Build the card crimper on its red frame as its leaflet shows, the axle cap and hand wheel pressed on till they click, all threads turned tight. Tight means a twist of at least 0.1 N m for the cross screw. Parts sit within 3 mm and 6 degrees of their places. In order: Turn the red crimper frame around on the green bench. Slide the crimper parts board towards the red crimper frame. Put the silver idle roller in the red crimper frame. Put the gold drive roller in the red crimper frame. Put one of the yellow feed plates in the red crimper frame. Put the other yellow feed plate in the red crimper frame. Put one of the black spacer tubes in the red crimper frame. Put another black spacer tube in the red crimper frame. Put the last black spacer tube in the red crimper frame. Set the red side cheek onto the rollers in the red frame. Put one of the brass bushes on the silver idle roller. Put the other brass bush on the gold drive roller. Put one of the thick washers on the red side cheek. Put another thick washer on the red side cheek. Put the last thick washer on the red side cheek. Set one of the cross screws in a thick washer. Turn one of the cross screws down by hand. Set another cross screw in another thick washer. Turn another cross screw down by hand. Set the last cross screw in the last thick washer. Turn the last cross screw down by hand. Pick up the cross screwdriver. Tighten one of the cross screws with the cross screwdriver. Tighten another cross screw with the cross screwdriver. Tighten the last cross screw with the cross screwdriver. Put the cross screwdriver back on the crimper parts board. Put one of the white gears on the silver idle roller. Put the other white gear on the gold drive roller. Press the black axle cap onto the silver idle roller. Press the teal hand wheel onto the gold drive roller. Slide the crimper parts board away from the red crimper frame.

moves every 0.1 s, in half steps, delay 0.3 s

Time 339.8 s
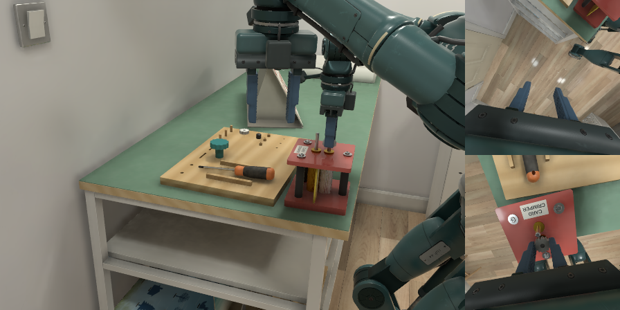C522 R555590492500600499531501595027e565517564 L515551413500600501600500507046e563529364

R500512500
R500510500
R500506500
hold
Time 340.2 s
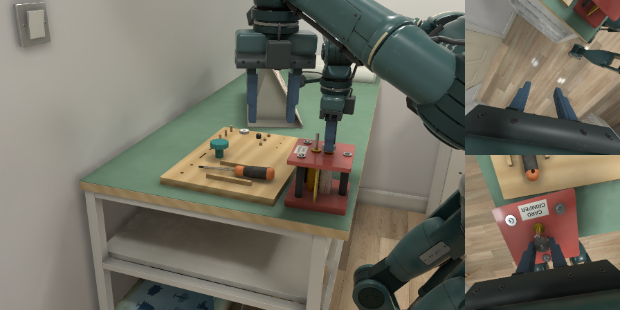C522 R555592492500600499531501595027e564518564 L515551413500600501600500507046e563529364

hold
R500502500500500500514
hold
hold
hold
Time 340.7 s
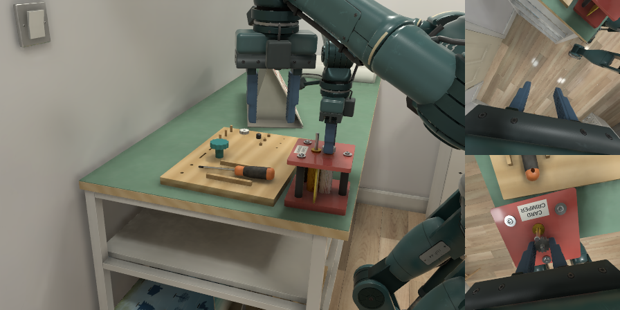C522 R555593492500600499531501595027e564519564 L515551413500600501600500507046e563529364

hold
hold
R500488500
R500468500
R498446505
